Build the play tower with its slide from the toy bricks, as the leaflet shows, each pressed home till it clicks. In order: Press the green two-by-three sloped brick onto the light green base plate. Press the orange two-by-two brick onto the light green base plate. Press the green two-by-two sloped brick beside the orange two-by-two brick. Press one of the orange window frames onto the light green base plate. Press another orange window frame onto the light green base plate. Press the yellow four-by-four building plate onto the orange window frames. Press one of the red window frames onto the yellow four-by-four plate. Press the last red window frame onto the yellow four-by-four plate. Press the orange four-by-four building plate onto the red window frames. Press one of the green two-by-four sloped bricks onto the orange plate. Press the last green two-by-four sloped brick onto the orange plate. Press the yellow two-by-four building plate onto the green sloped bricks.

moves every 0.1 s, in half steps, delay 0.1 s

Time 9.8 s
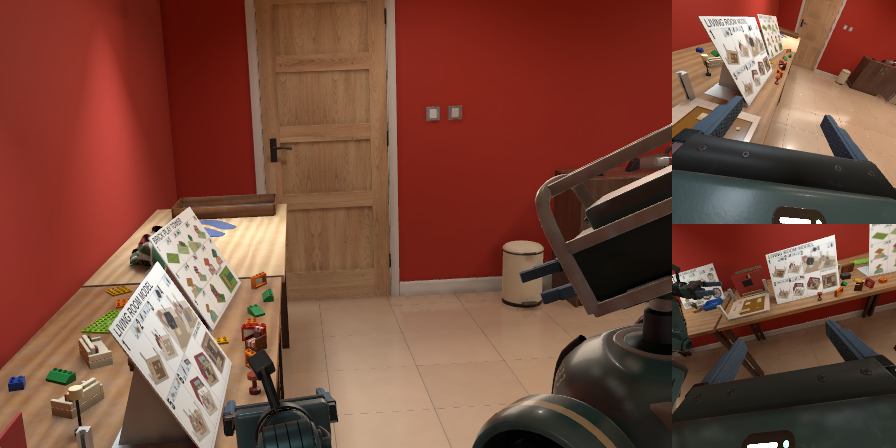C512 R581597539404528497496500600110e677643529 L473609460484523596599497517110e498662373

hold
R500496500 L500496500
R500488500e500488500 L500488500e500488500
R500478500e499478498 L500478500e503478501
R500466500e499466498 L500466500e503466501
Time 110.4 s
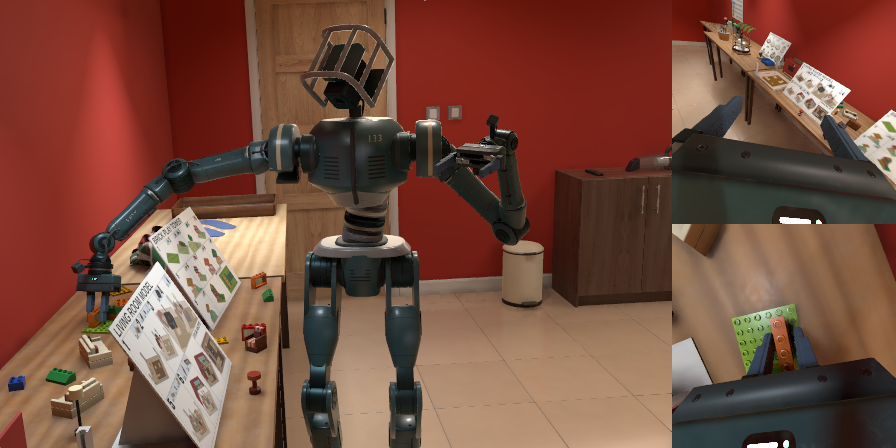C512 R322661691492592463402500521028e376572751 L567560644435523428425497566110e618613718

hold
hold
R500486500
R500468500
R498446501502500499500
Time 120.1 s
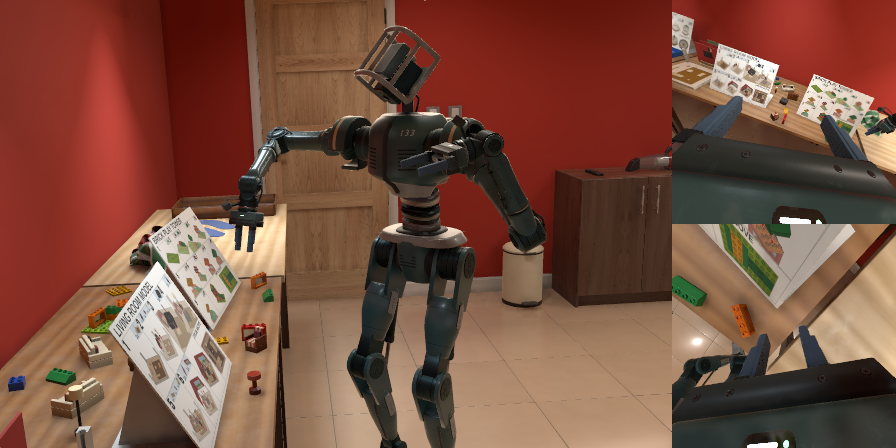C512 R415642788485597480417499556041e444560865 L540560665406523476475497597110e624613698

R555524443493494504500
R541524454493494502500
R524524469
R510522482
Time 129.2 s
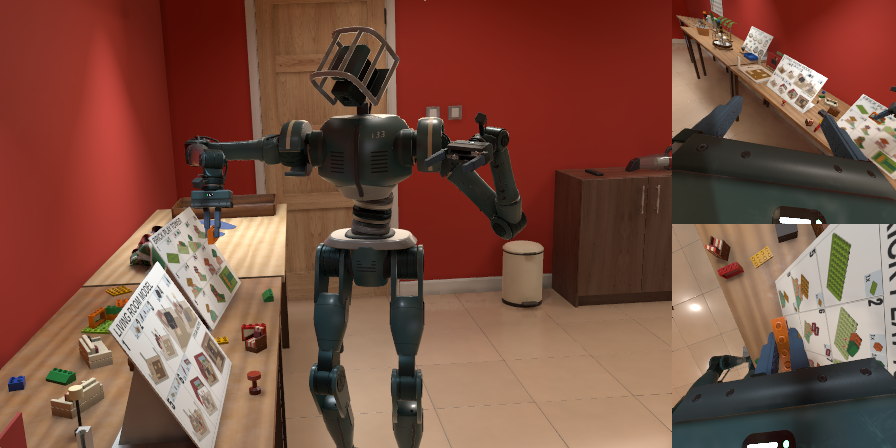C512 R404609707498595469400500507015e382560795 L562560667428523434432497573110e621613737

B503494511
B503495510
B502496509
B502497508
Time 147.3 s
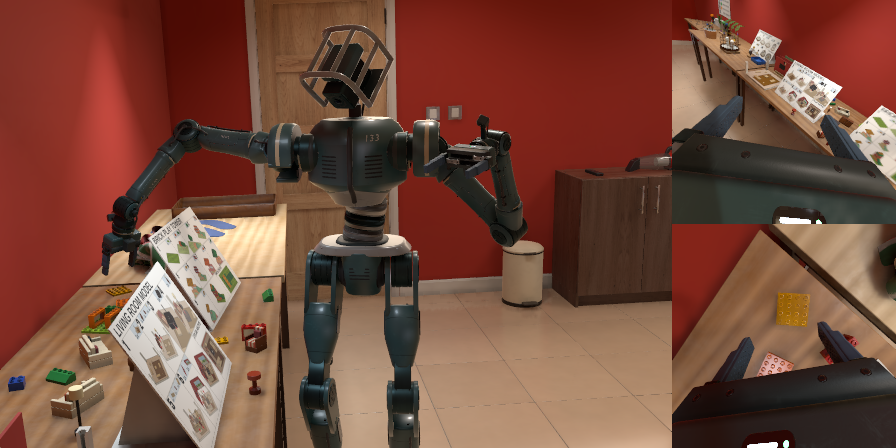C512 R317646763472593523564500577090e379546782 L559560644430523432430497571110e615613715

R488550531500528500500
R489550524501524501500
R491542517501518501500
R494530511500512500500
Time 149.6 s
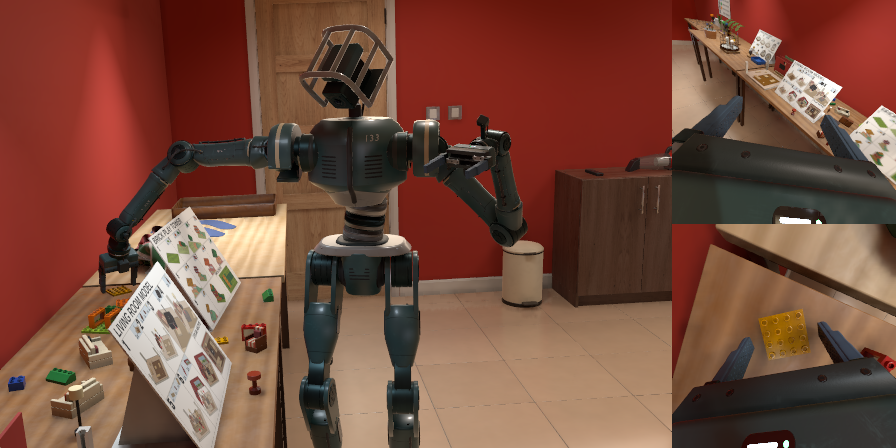C512 R313663771478593528579500561090e376561773 L559560644430523432430497571110e615613715

R497508503
hold
hold
hold
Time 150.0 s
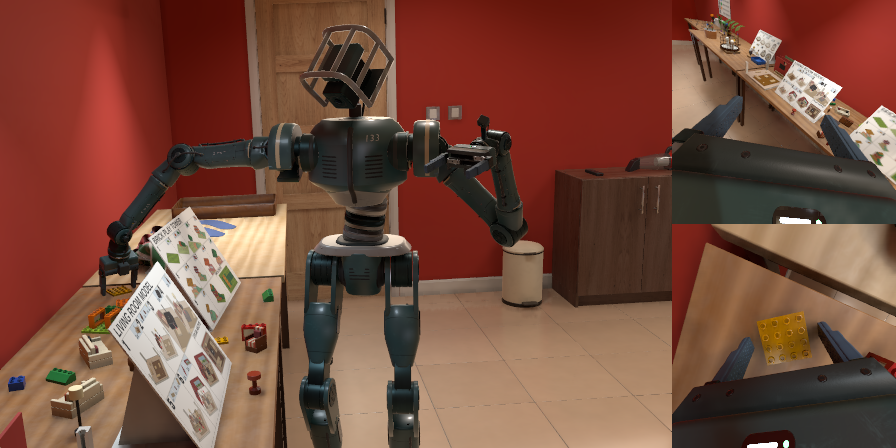C512 R312664771478593528579501562090e376562772 L559560644430523432430497571110e616613715

R500502500501502499460
R500502500501502499460
R500502500501500499460
R503502503501500499460
R503502503500500500460
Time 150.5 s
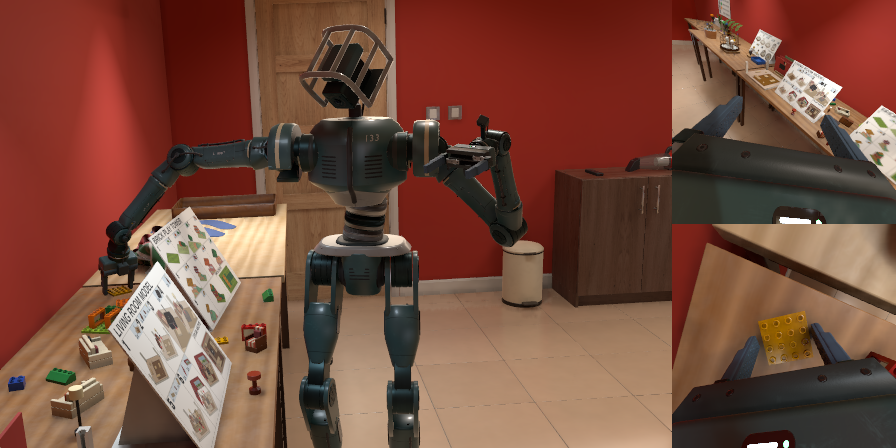C512 R312664771478593528579500561069e376563771 L559560644430523432430497571110e615613715

R501502501500500500490
R500502500501500499490
R500502500501500499490
hold
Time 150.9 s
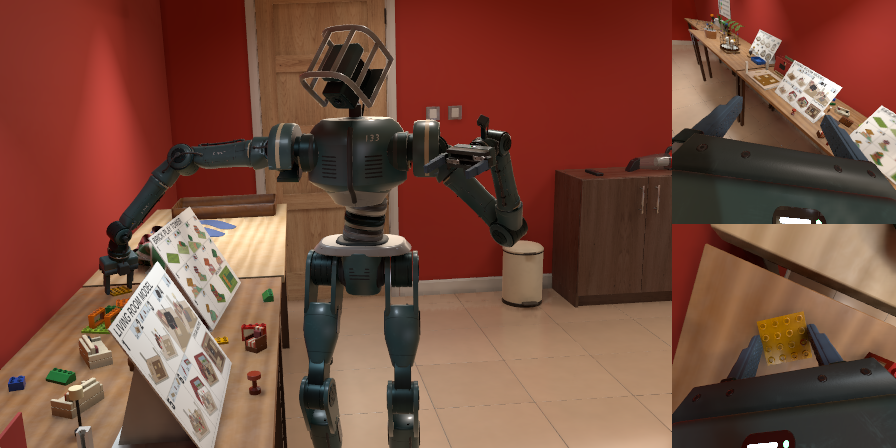C512 R312664771478593528579500561063e376563772 L559560644430523432430497571110e615613715

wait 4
R500488500
R499470499500496500500
R496446498499488501500
R497430497500478500500
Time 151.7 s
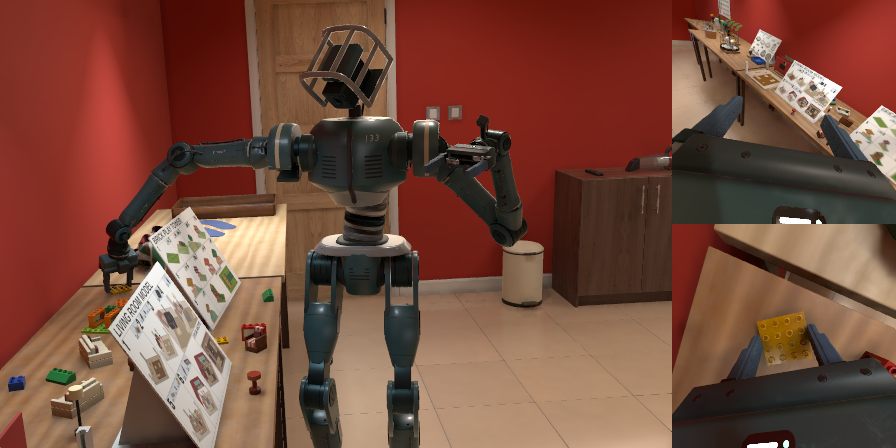C512 R312662771478593528579500562063e376560773 L559560644430523432430497571110e615613715

R497422497500470500500e517438547
R497424491499464499500
R500436483499462499500
R504448472500462500500
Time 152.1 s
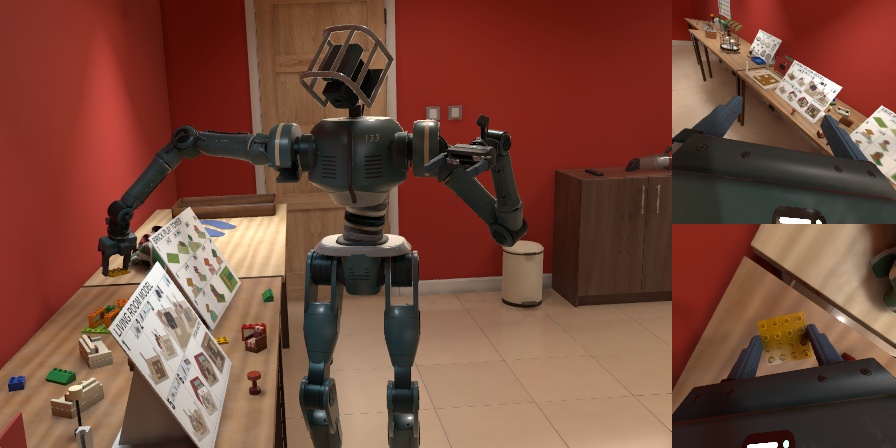C512 R312647771473593523565500576063e379548781 L559560644430523432430497571110e615613715

R505462459500462500500
R507472452499464499500
R508482445499462499500
R510486441499462501500
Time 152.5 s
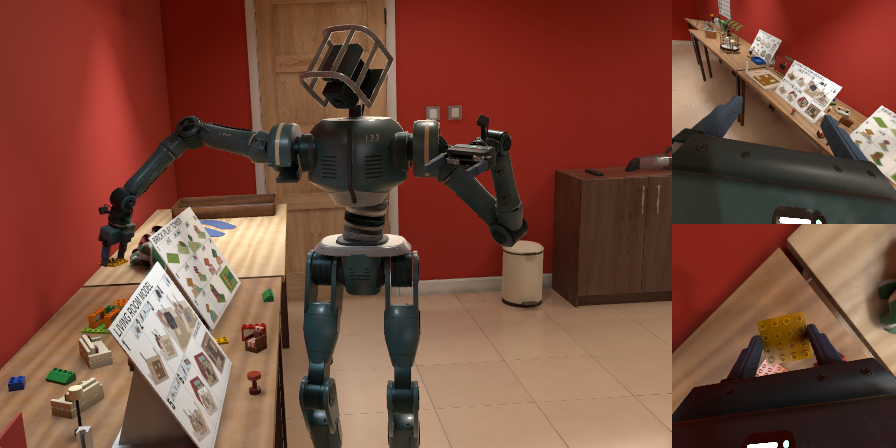C512 R313637762467593514539500592063e382542786 L559560644430523432430497571110e615613715

R511488439499462501500
R511488439499462499500
R511488439499462499500
R513488438499462499500
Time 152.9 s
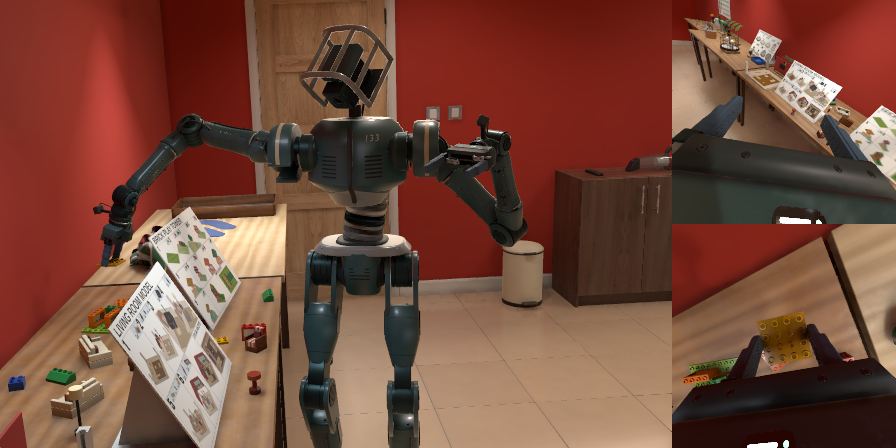C512 R315635751464593505515500599063e382541786 L559560644430523432430497571110e616613715

R513488438499462501500
R511488439500464500500
R511488439500464500500
R511488439499462499500e496516498
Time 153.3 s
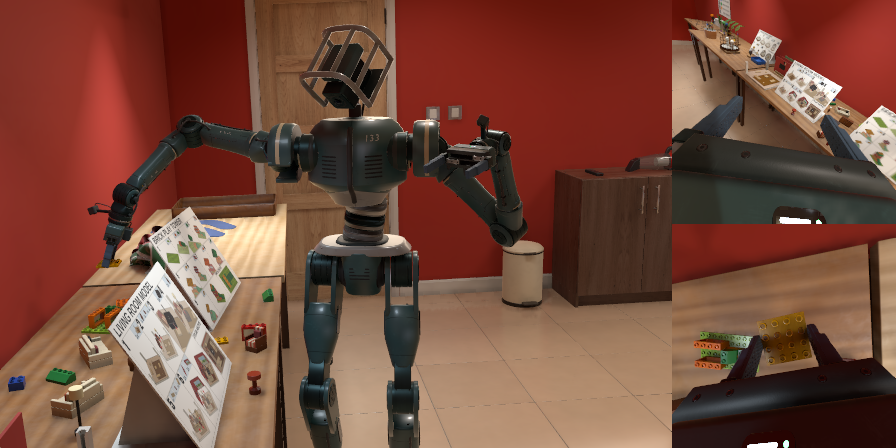C512 R318632736464593495485500599063e381543785 L559560644430523432430497571110e616613715

R514488440497462500500
R514488440497462500500
R514488440500462500500
R514486440500462500500
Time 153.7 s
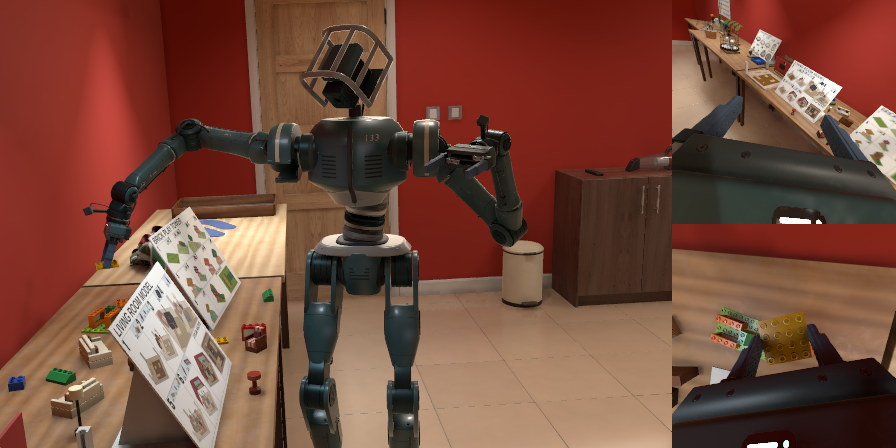C512 R321630725467593486461500592063e381545784 L559560644430523432430497571110e615613715

R514486440500462500500
R513486441499462499500
R514488440499462499500
R514490440499462501500
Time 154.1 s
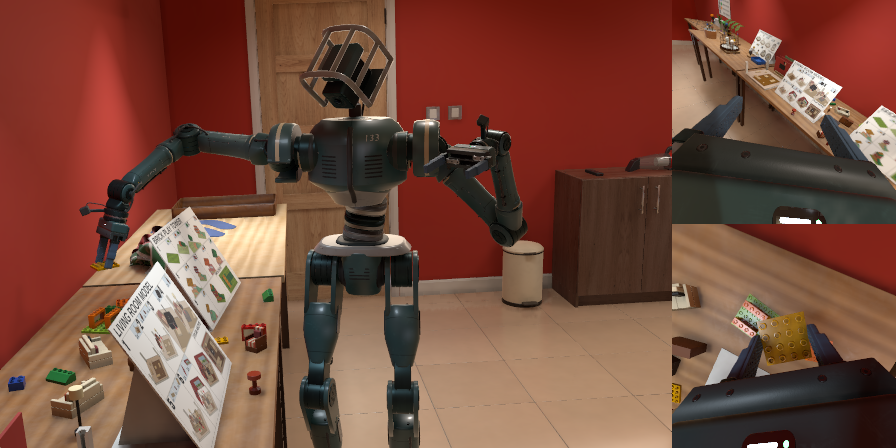C512 R324627711473593476435500576063e378550780 L559560644430523432430497571110e615613715

R516498444499462501500
R514508451500462500500
R512526461500462500500
R509542469500464500500
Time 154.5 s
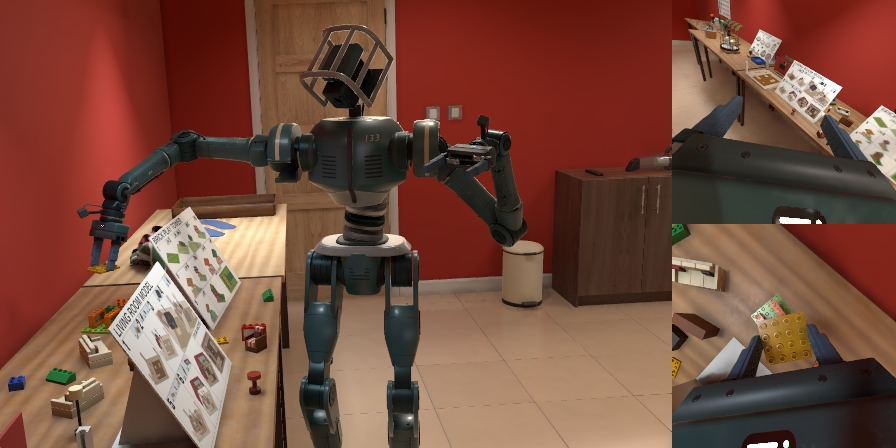C512 R327627701479593471419500558063e377553776 L559560644430523432430497571110e615613715

R508560479499464499500
R507572487499466499500
R506570494500470500500
R504564499500476500500
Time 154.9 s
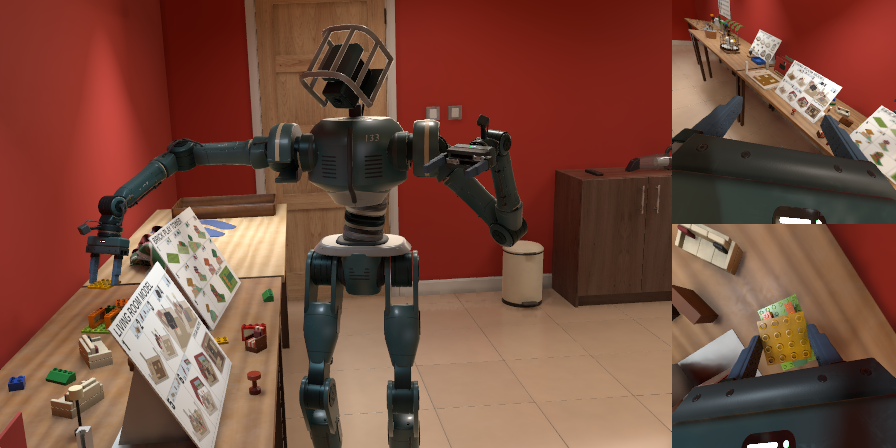C512 R328640696488593466406500533063e376561769 L559560644430523432430497571110e615613715

R500548500500482500500
R501534501500488500500
R501516501
hold
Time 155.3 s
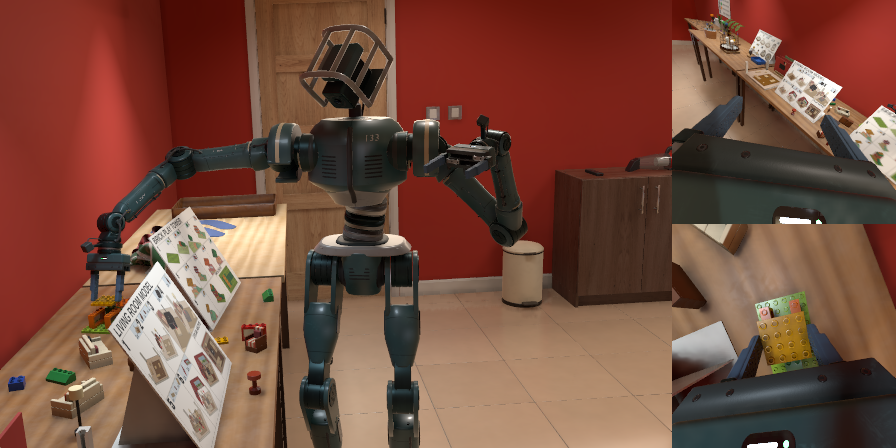C512 R329649696493593465402500521063e376565766 L559560644430523432430497571110e615613715

hold
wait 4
R496500484
R494502473500500503500
R495502472
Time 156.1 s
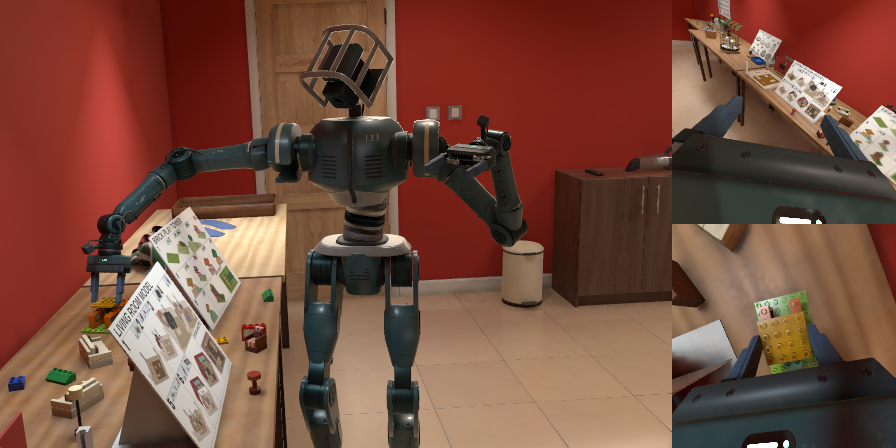C512 R328649695492593465402500522063e376565765 L559560644430523432430497571110e615613715

R496502482
R497504491
R499508496
R500508500
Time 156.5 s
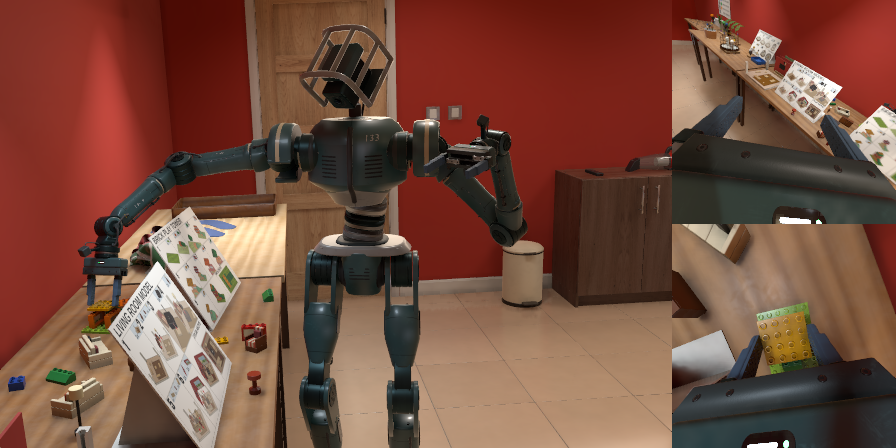C512 R328650691491593465402499521063e376568762 L559560644430523432430497571110e615613715

R500508500
hold
hold
hold
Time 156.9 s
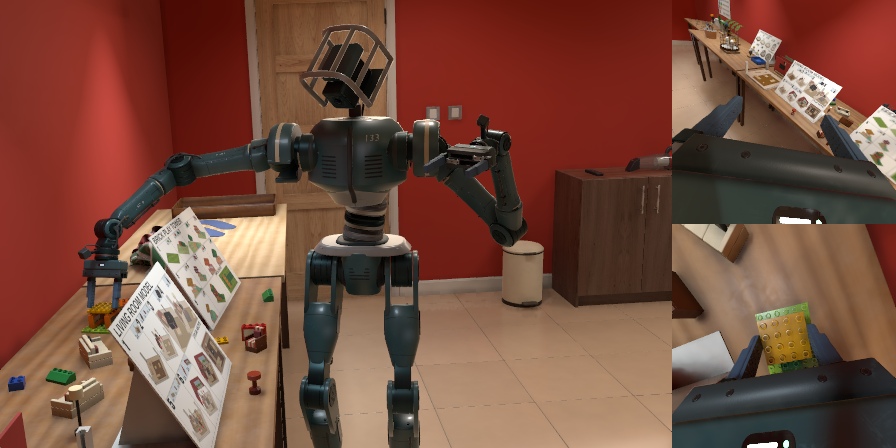C512 R327651691491593465402499521063e376569761 L559560644430523432430497571110e615613715

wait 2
R501500501
R501502501499500501500
R501506501
R500508500
R500512500
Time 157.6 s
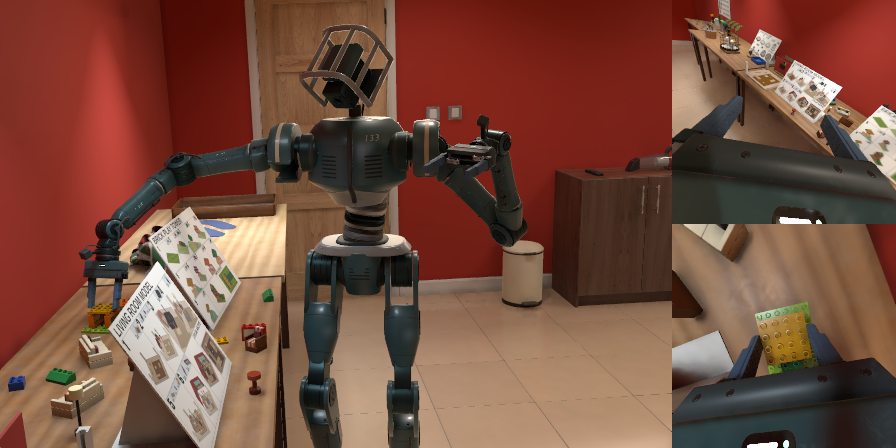C512 R328652691491593464402498521063e376568762 L559560644430523432430497571110e615613715

R500514500
R501524501503500500500
R503534500506500497500
R503534500504500499500
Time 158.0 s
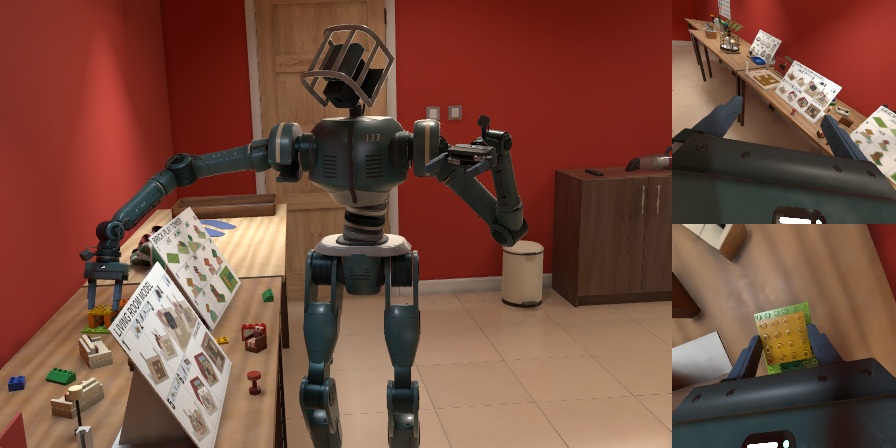C512 R328653691490593465402498521063e376570760 L560560644430522432430497571110e615613715

R503530500500500500500
R501528501499500499500
R501526501500500497500
R501514501
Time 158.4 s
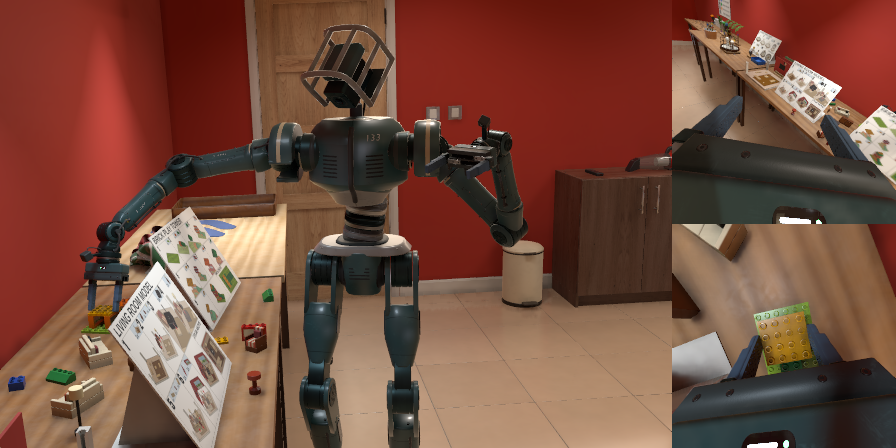C512 R328653691490592463402498522063e376570761 L560560644430522432430497571110e615613715

R501502501503500497500
R501500501
hold
hold
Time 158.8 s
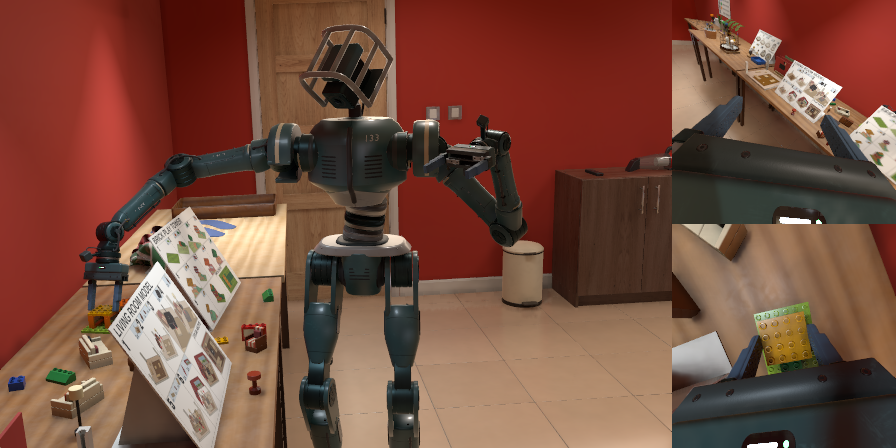C512 R328653691491593464402498521063e376569762 L559560644430523432430497571110e615613715

R501500499501500499513
hold
hold
hold
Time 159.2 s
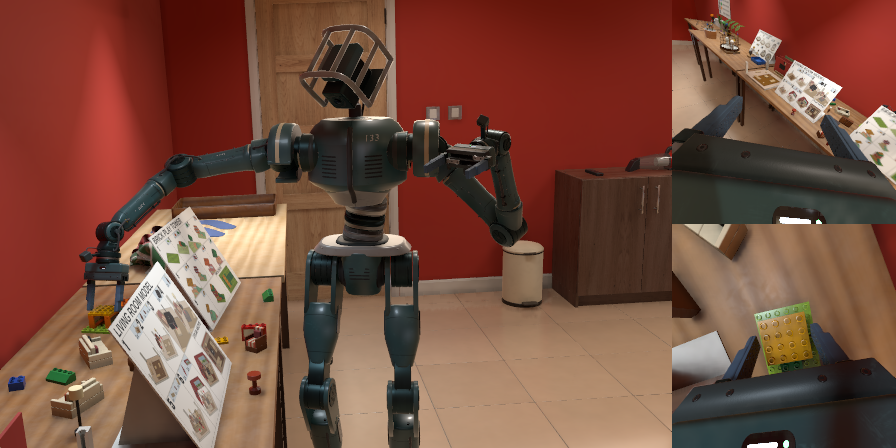C512 R328653691491593464402499521075e376569761 L559560644430523432430497571110e615613715

hold
hold
R500486506
R501474513
R505470540500498500500
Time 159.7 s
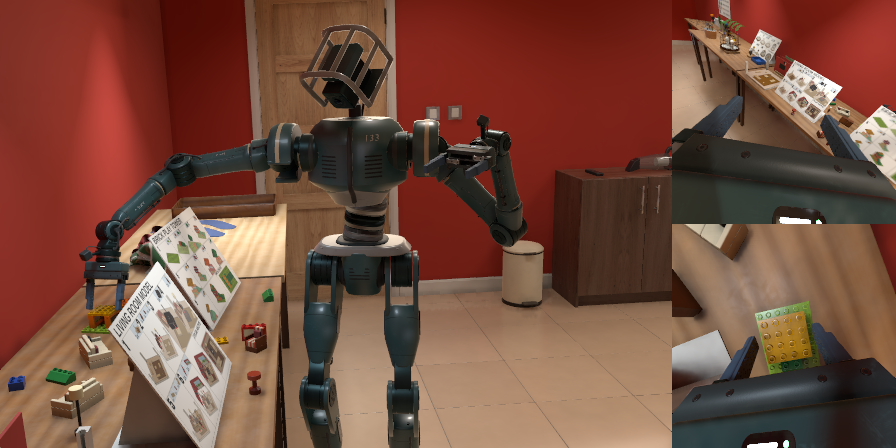C512 R328651692491593464402499522076e376567763 L559560644430523432430497571110e615613715

R511478567
R516486592501496499500
R519492604501496499500
R520496608501496499500e514442556
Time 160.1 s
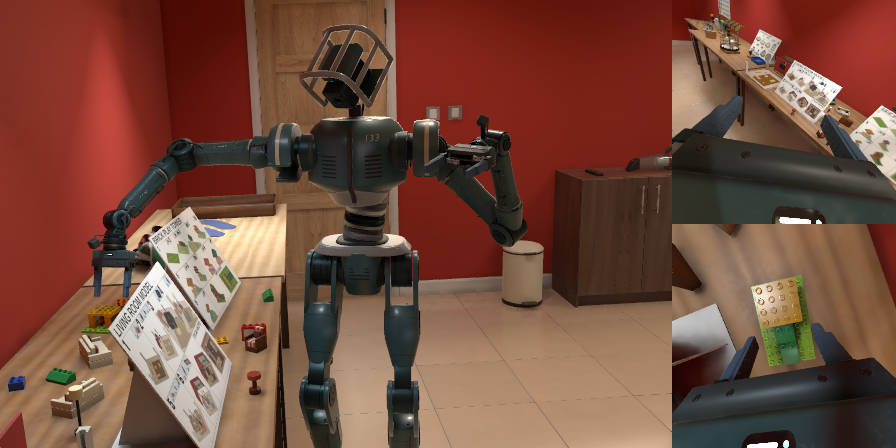C512 R331647709492593465402499519076e377555774 L559560644430523432430497571110e615613715

R518498609501496499500e518454557
R518498609501494499500
R520498611501494499500
R518498609501496499500
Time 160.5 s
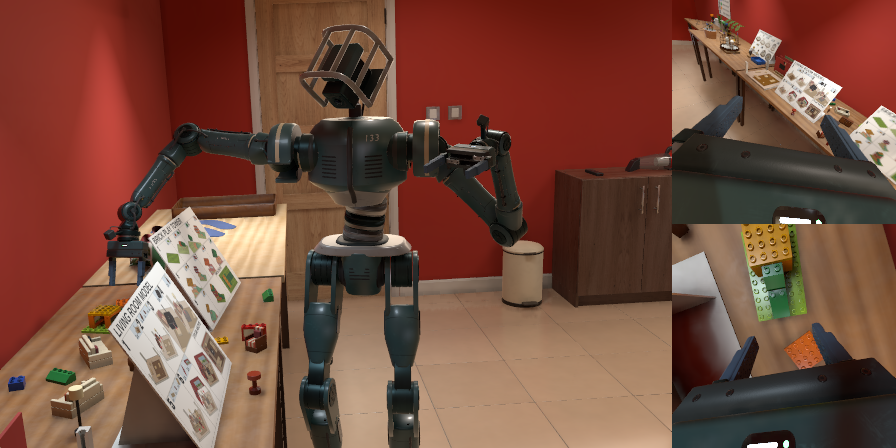C512 R335647732493594466401499516076e381546786 L559560644430523432430497571110e615613715

R519498607501496499500
R519496607501494499500
R517496608501494499500
R517498605501496499500e533498555
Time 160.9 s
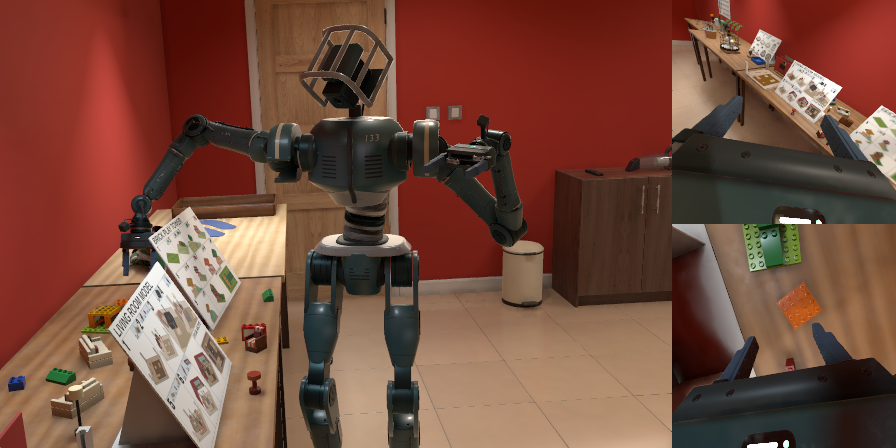C512 R338646752495594466401499513076e385542794 L559560644430523432430497571110e615613715

R516500598503496497500e533504552
R513502584501496499500e529504542
R511508567e520508530
R506514541503498500500e509510516
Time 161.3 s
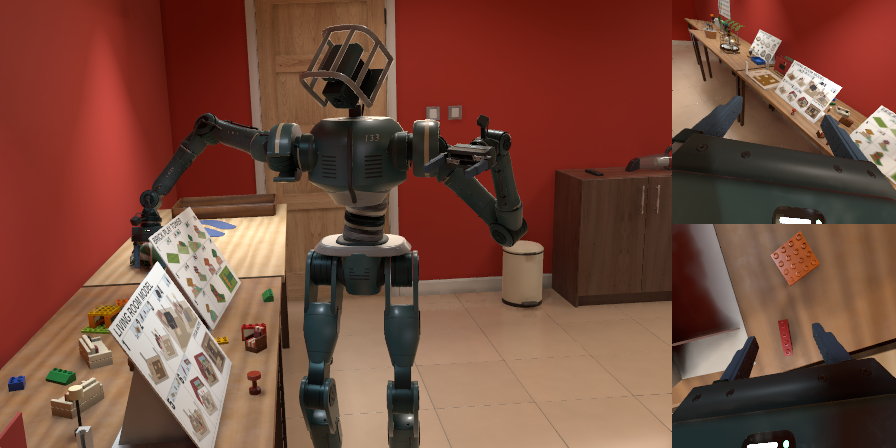C512 R342647771496594467401500511076e392542805 L559560644430523432430497571110e615613715

R501518518e500510503
R501512504
R500506500500500500500
R500500500
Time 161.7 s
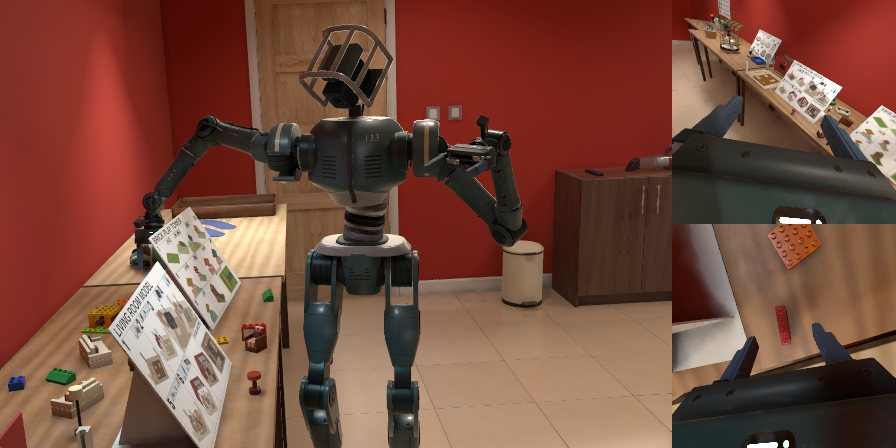C512 R342650775497595468400500510076e393544807 L559560644430523432430497571110e615613715

hold
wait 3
R500512497500504500466
R502526493500508500500
R500538489500508500500
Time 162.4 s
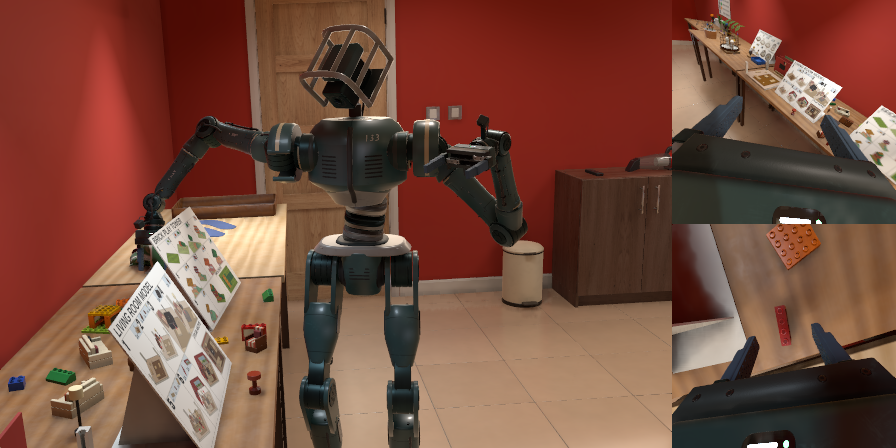C512 R342652775496595468401500513065e392545806 L559560644430523432430497571110e615613715

R499542487500506500500
R499540487
R499534487
R499526490
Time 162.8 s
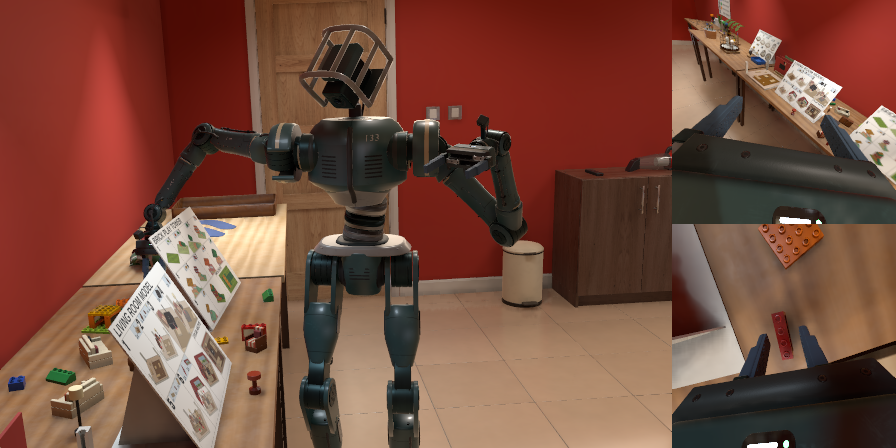C512 R342660772495595468401500515042e390550804 L559560644430523432430497571110e615613715

R499518493
R500510497
hold
hold
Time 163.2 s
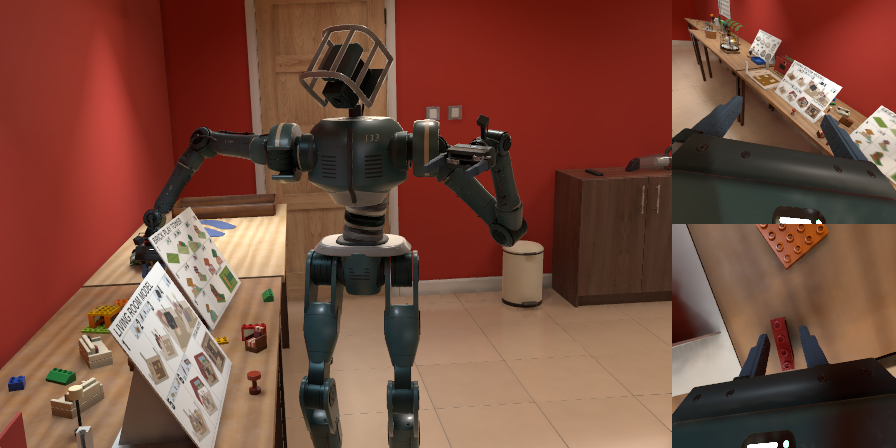C512 R342663771495594468401500515042e388553802 L559560644430523432430497571110e615613715

hold
R500500500500500500460
R500500500500500500460
R500500500500500500463
hold
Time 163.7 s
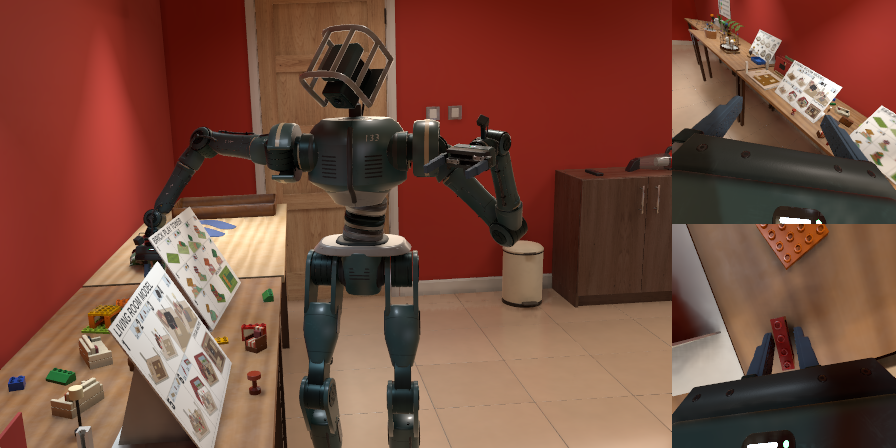C512 R342663771495595468401500515019e388553802 L559560644430523432430497571110e615613715

hold
hold
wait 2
R500486500
R500470497
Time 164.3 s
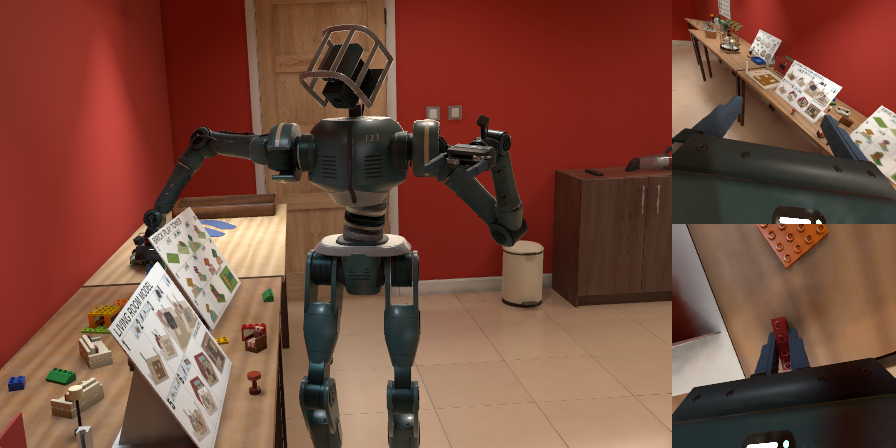C512 R342663771495595468401500515015e389552802 L559560644430523432430497571110e615613715

R500452486
R498446466
R494448439501502499500
R492458416
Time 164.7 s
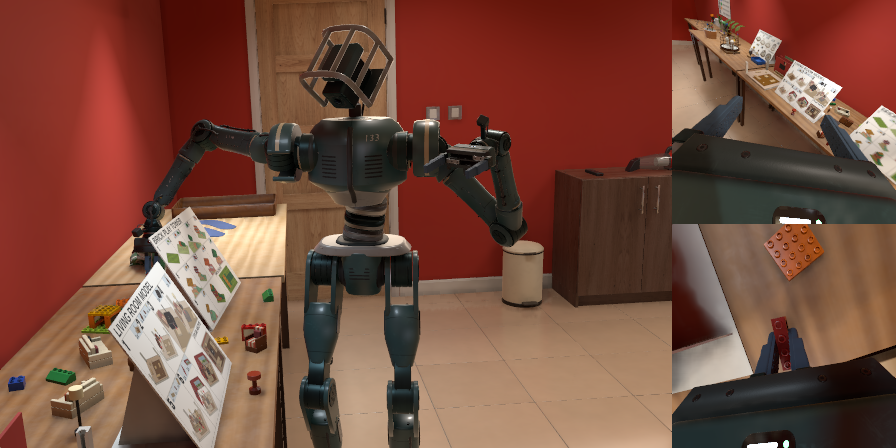C512 R342653766495595468401500515015e389543801 L559560644430523432430497571110e615613715

R491470401499502499500
R490476396499504501500
R490478396500504500500
R491478398
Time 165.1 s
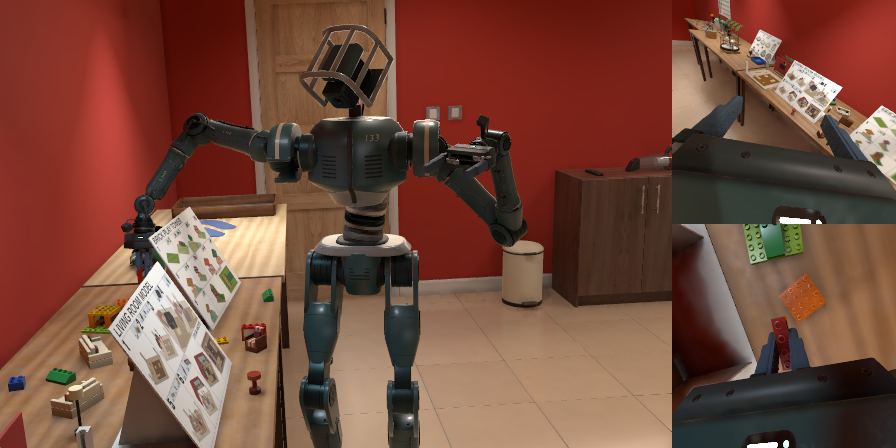C512 R340646748494595468401500517015e385541793 L559560644430523432430497571110e615613715

R488478398500502500500
R488480398
R487478396499504501500
R487478396
